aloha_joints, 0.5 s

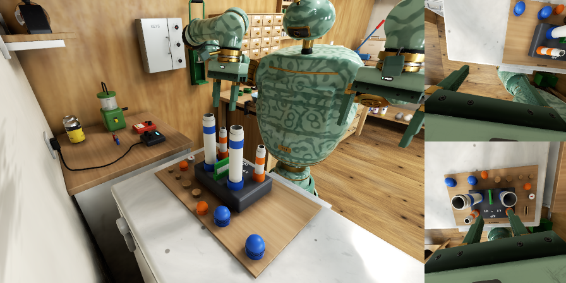R joints 134 25 -98 99 147 -109 107, 473 -82 305, 18 1 -98, 0 -100 -1, 53. L joints 139 59 -99 111 160 -126 83, 423 278 311, 9 -3 -100, -27 -96 1, 110. Torso joints 285. Camera 939 298 516, -64 -59 -49, -67 74 -4
[2.425, 1.028, -1.730, 1.946, 2.787, -2.201, 1.449, 1.00, 2.347, 0.442, -1.705, 1.724, 2.568, -1.896, 1.868, 0.48, 0.285]

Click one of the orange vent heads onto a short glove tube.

[2.430, 1.028, -1.730, 1.945, 2.791, -2.205, 1.452, 1.00, 2.299, 0.756, -1.807, 1.995, 2.485, -1.854, 1.997, 0.48, 0.284]
